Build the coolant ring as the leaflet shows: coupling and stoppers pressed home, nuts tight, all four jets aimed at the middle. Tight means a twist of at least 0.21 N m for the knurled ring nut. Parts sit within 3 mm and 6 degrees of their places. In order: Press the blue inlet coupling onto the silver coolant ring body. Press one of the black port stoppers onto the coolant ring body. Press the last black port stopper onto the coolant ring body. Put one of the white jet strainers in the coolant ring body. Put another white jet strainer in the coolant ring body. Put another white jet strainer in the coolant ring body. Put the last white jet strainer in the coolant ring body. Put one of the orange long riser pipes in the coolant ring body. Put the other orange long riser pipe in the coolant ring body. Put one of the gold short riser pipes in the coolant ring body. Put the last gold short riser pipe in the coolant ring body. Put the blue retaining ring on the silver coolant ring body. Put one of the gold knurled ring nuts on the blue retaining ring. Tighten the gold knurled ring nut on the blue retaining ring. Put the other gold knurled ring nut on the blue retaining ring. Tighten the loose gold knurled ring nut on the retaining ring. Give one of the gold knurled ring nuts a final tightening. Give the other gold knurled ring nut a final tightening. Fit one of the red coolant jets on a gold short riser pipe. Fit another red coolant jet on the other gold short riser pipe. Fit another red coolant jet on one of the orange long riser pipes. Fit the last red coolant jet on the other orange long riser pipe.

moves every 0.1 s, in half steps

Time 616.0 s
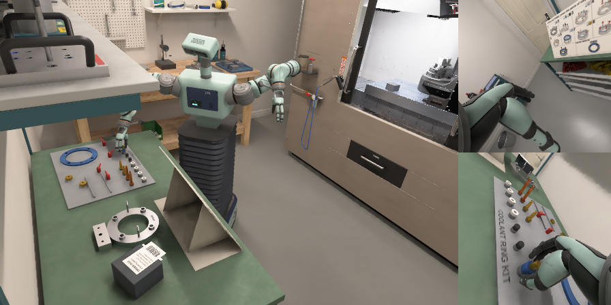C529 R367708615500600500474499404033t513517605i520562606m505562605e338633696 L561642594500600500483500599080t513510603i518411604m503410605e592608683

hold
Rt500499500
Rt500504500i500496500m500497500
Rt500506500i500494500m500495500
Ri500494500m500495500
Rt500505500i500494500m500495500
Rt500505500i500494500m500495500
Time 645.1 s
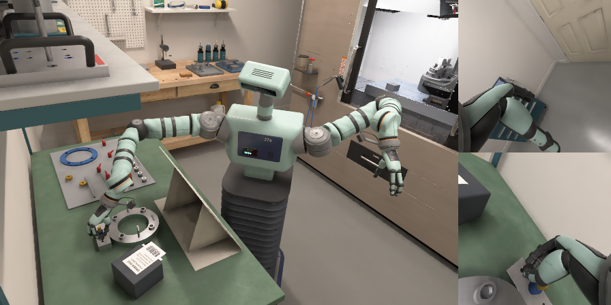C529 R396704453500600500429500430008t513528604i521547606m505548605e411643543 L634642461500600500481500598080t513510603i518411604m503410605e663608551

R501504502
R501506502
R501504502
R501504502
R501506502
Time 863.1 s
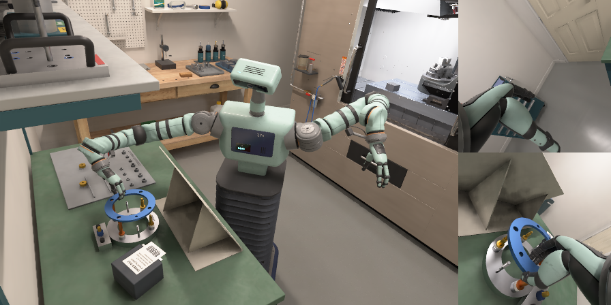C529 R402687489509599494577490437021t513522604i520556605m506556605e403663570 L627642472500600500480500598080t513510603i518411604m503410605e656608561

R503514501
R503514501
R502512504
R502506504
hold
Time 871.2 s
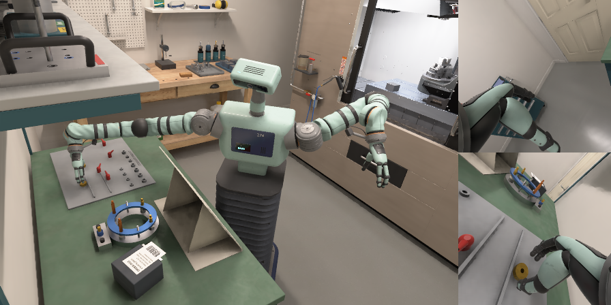C529 R343705540500600500525500403047t513510605i520568606m506569606e403662586 L627642471500600500480500598080t513510603i518411604m503410605e656608561

hold
hold
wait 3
R502508504t500502500m500499500
R502520504t500509499i500496500m500495499
R502522504t500503500i500498500m500497500
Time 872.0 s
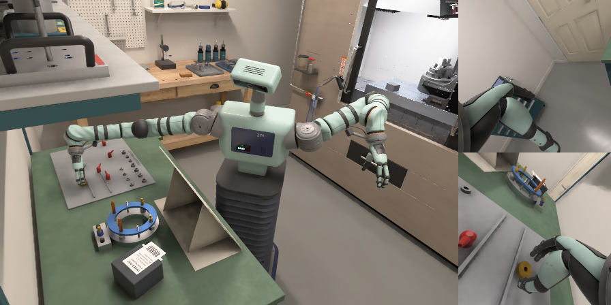C529 R343708541500600500525500403040t513514604i520567606m506566605e403663586 L627642472500600500480500598080t513510603i518411604m503410605e656608561

R501520502t500506499i500497499m500496499
R501516502t500499500i500498500m500499500
R503510501
R504504503
hold
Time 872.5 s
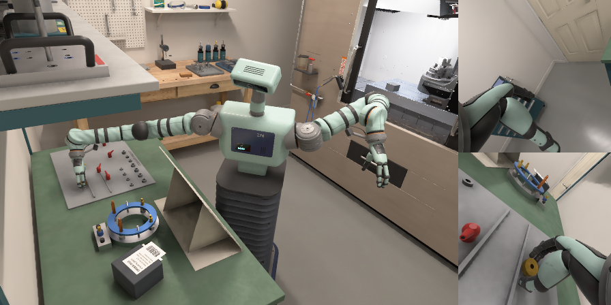C529 R343712541500600500525500403038t513514604i520564606m506565605e403665585 L627642472500600500480500598080t513510603i518411604m503410605e656608561

R501496502
hold
hold
Rt500502500i500497500m500497500
Rt500505500i500495500m500495500
Ri500494500m500495500
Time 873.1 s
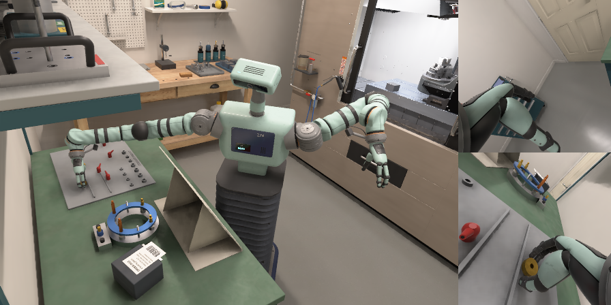C529 R343712541500600500525500403034t513516604i520562606m506562605e403665584 L627642472500600500480500598080t513510603i518411604m503410605e656608561

Rt500504500i500494500m500495500
Rt500504500i500494500m500495500
Rt500504500i500494500m500495500
Rt500499500i500499500m500497500
Rt501507499i499496499m500497499
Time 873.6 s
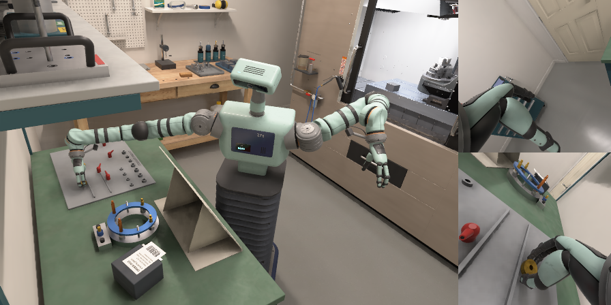C529 R343712541500600500525500403026t513518605i520556606m506557606e403665584 L627642472500600500480500598080t513510603i518411604m503410605e656608561

Rt501515496i499493497m500494497
Rt502522494i499490497m499491496
Rt502520494i499490497
Rt502520494i498489497m499490497
R503496501
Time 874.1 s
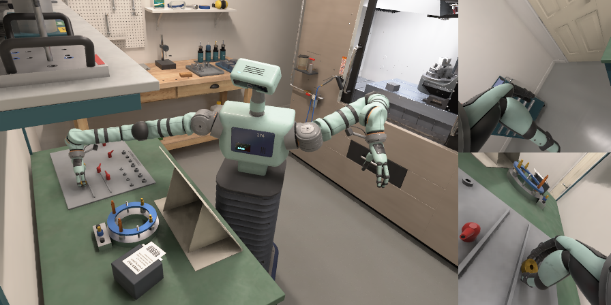C529 R343712541500600500525500403022t513521604i520555605m505556605e403665584 L627642472500600500480500598080t513510603i518411604m503410605e656608561

hold
hold
R501492502
R501486502
R503470501
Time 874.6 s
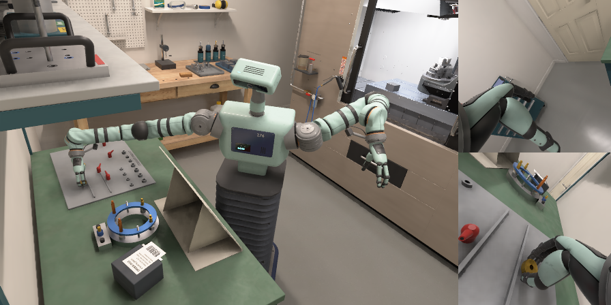C529 R343710541500600500525500403022t513521604i520555605m504556606e403665584 L627642471500600500480500598080t513510603i518411604m503410605e656608561

R503450501
R504428503
R504412503
R507402496
R516400487
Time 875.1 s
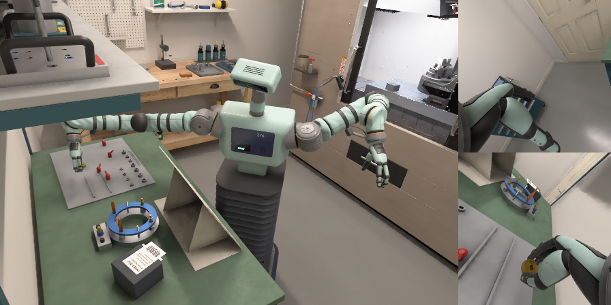C529 R344689540500600500525500403022t513521604i520555605m504556606e402656588 L627642472500600500480500598080t513510603i518411604m503410605e656608561

R538420468
R560444447t501520494m501491496
R572468436e504494528
R578484431
R580494430
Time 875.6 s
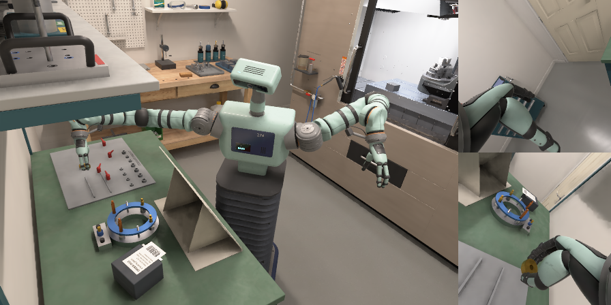C529 R361679524499600501525501403022t513521604i520555605m506556605e402652594 L627642472500600500480500598080t513510603i518411604m503410605e656608561

R579498428
R579498428
R579496428
R579496428
R577496431497502499500
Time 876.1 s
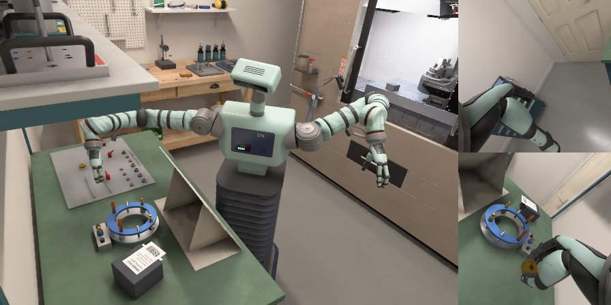C529 R382679503500600501525501403022t512521604i520555605m506556605e402651591 L627642472500600500480500598080t513510603i518411604m503410605e656608561

R563496444497512499500
R549496456497522499500
R538496466497530499500
R530496472497534499500
R529496473498536501500
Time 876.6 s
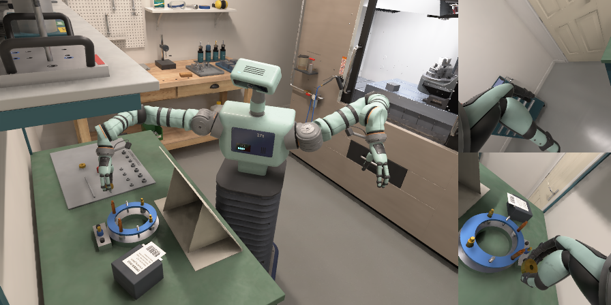C529 R394679492500600501500501400022t512521604i520555605m506556605e401644587 L627642472500600500480500598080t513510603i518411604m503410605e656608561

R530496475498536501500
R530496475497536499500e500474484
R527496474498538501500e498490476
R527496474498538501500
R530496475498536501500
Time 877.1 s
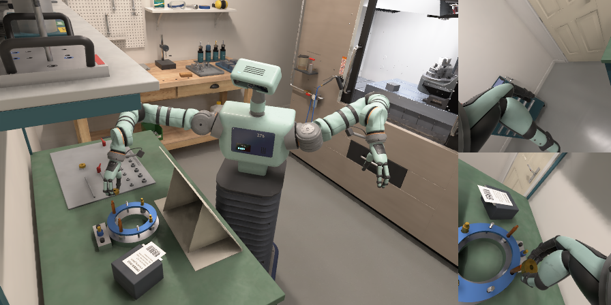C529 R402679485500600501465500406022t512521604i520555605m506556605e401639581 L627642471500600500480500598080t513510603i518411604m503410605e656608561

R530496475500536500500
R530496475499536498500
R530496475497536499500
R530496475498536501500
R530496475500536500500
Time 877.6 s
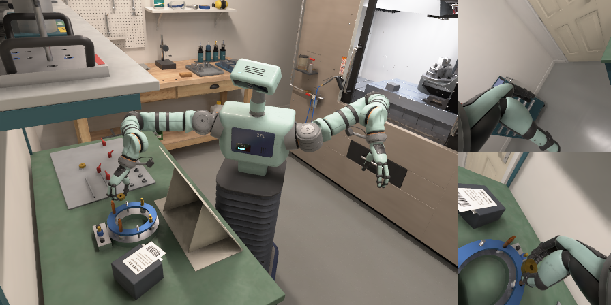C529 R409679477500600500435500424022t512521604i520555605m506556605e401645567 L627642472500600500480500598080t513510603i518411604m503410605e656608561

R530496475500538500500
R530496475498538501500
R530496475498536501500
R528496476500536500500
R528496476500536500500
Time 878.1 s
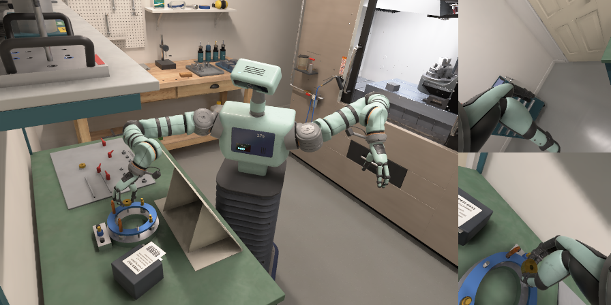C529 R417679470500600500413500451022t512521604i520555605m506556605e405648550 L627642471500600500480500598080t513510603i518411604m503410605e656608561

R530498475500536500500
R528500476500536500500
R528502476500536500500
R529508478500536500500e531468447
R525514482498536501500e533458451
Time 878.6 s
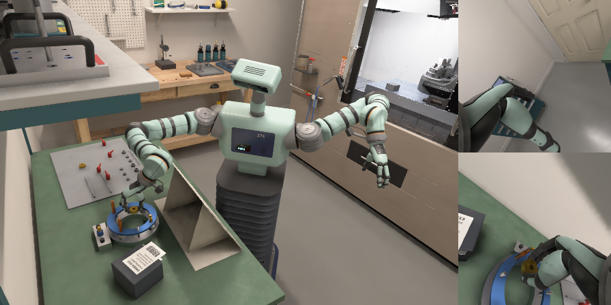C529 R425681462500600501401500484022t512521604i520555605m506556605e412642534 L628642471500600500480500598080t513510603i518411604m503410605e656608561

R519520485498536501500e532464458
R513530491500526500500e523482472
R507538496500512500500e515496481
R502536499499504498500e508502489
R499526503499502498500
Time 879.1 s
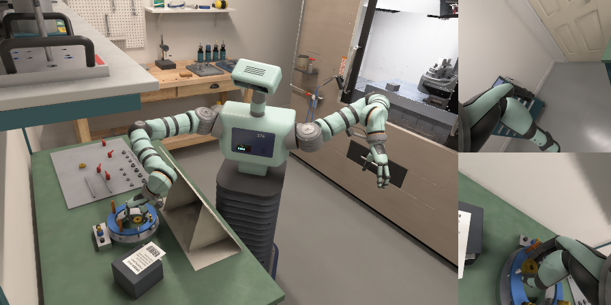C529 R427690460500600501400500501022t512521604i520555605m506556605e418638526 L628642471500600500480500598080t513510603i518411604m503410605e656608561

R499512503
R499502503
hold
hold
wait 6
Rt503520494m499490496
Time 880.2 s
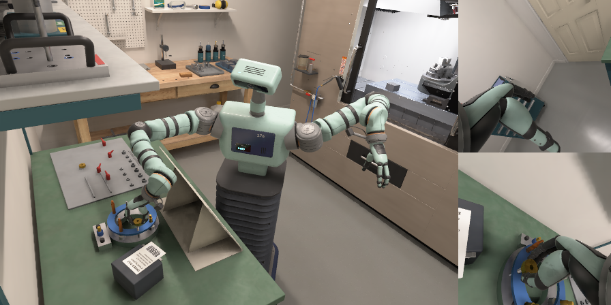C529 R427692460500600501400500501022t512521604i520555605m506556605e418638526 L628642471500600500480500598080t513510603i518411604m503410605e656608561

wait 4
R499498503
hold
hold
R499496503
hold
R499498503
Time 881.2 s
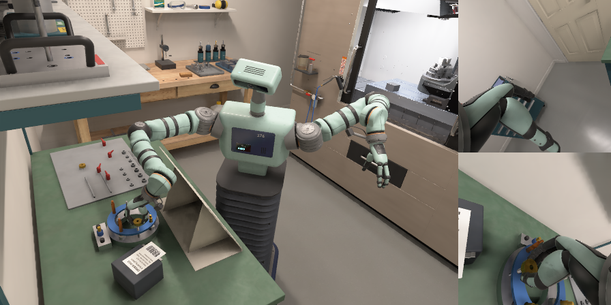C529 R427692460500600501400500501022t513521604i520555605m505556605e418638526 L628642471500600500480500598080t513510603i518411604m503410605e656608561

R496500502
R496504500
R498506501498500501500
R499508503
R499508503t501520494
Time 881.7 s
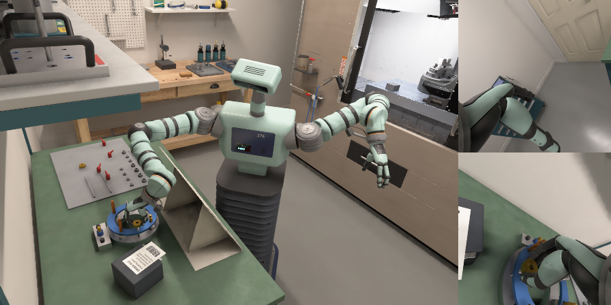C529 R427694460500600500400500501022t513521604i520555605m505556605e418640527 L628642471500600500480500598080t513510603i518411604m503410605e656608561

R499508503
R501508502
R501508502
R499508503
R499506503
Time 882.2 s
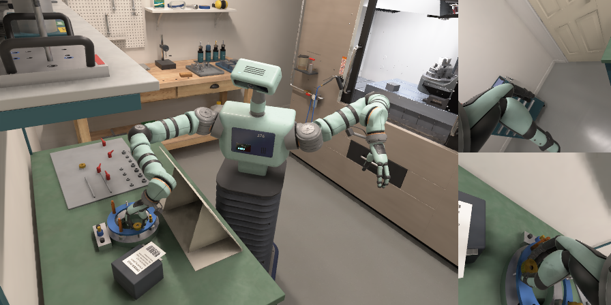C529 R426697460500600500400500501022t513521604i520555605m505556605e418641526 L628642471500600500480500598080t513510603i518411604m503410605e656608561

hold
hold
hold
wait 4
R501500502500514500500e511492487
R504502503502528499500t500520494e533438469
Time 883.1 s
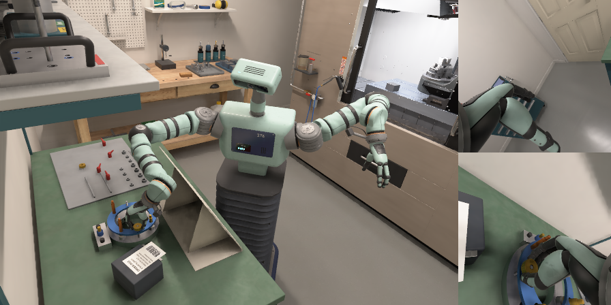C529 R427698460500600500400500508022t513521604i520555605m505556605e419641525 L628642472500600500480500598080t513510603i518411604m503410605e656608561

R502502504502534499500e553398460
R499500503500536500500e568402457
R499498503500538500500e570428460
R498500505502556499500e595444449 Le501498497
R497500506500576500500e619464438 Le501496497
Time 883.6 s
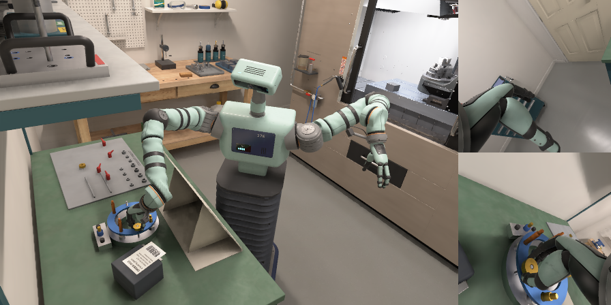C529 R427698460501600501413500550022t512521604i520555605m505555605e437618514 L628642471500600500480500598080t513510603i518411604m503410605e656608561

R498496501496558502500e592486455
R499496498498524501500m500492497
hold
hold
R499498503500496500500t503517495i499491498m500492497
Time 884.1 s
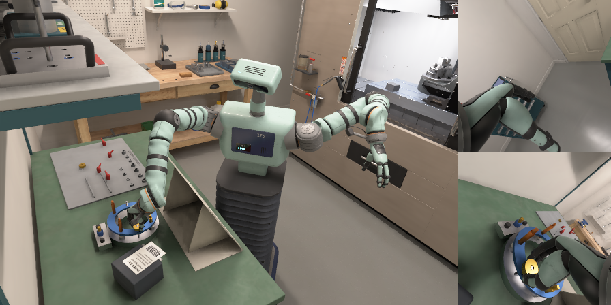C529 R426698460500600501424500565022t510521604i520555605m505556605e449616508 L628642472500600500480500598080t513510603i518411604m503410605e656608561

R499498503500492500500t501507498i500496499m500497499e492502502
R499498503500484500500t500499500i500501500m500501500e480502509
R499500503500474500500m500501500
R499500503500468500500t499498500i499502500m500502500e471496518
R501498502499468498500t499498500i500502500m500502500
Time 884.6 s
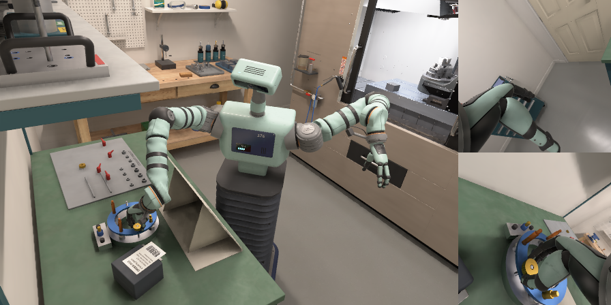C529 R427698460500600501412499547027t511518604i520557606m505558605e443615511 L628642471500600500480500598080t513510603i518411604m503410605e656608561

R501498502497480499500t500496500i500505500m500504500e481500510
Rt501496500i500506500m500506500
R499496503500498500500
Rt501499500m500502500
Rt501500500
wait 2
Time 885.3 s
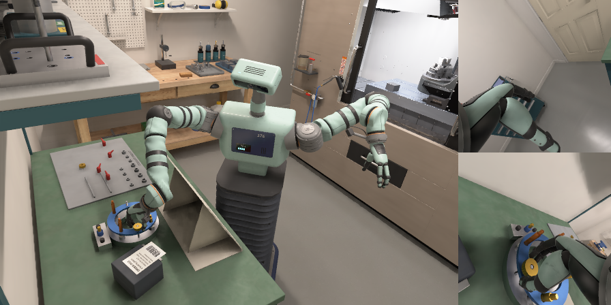C529 R427698460500600500409500541036t512515604i520564606m505564605e441614513 L628642471500600500480500598080t513510603i518411604m503410605e656608561

R497498504
hold
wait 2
R499498503500498500500
R499498503500494500500
R499498503500484500500
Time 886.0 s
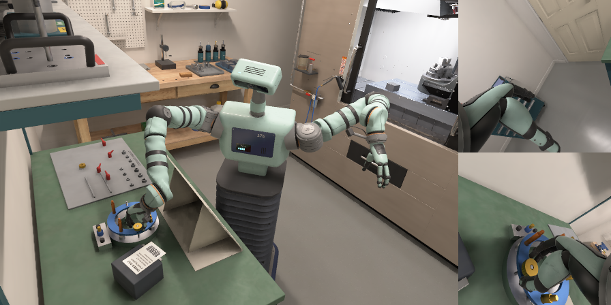C529 R427698460500600500407500537036t512515604i520564606m505564605e440614513 L628642471500600500480500598080t513510603i518411604m503410605e656608561

R499498503500470500500
R500498504500442500500
R500498504499416498500e432502550
R498496505499406498500
R497496504499406498500
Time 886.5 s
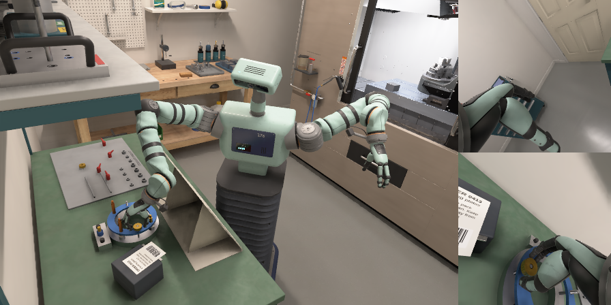C529 R427698460500600501405500470036t512515604i520564606m505564605e428613524 L628642472500600500480500598080t513510603i518411604m503410605e656608561

R499500503499404498500
R499498503499404498500
R497498504499404498500
R497498504499404498500
R497498504499410498500e473512546
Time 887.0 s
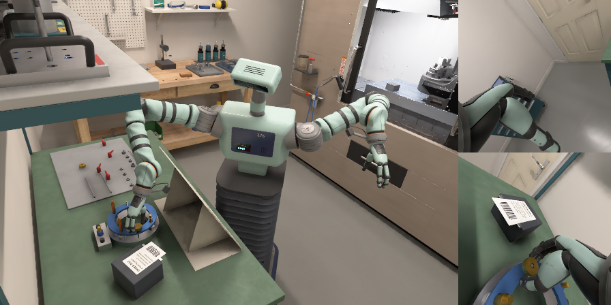C529 R427698461499600501465501406036t512515604i520564606m505564605e412618542 L628642472500600500480500598080t513510603i518411604m503410605e656608561

R497498504499416498500
R497498504499420498500e485518522
R496498500499424498500e478546519
R496498500499426498500e474572514
R496498502501418497500
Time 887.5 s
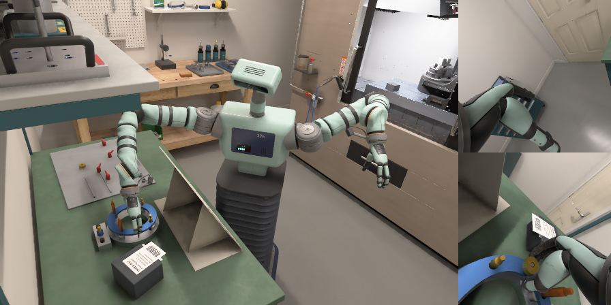C529 R426698461498600501539502408036t512515604i520564606m505564605e407627549 L628642471500600500480500598080t513510603i518411604m503410605e656608561

R498496501500410496500
R501496502497426495500
R503496501498450496500
R503496501502474499500
R501498502502492499500
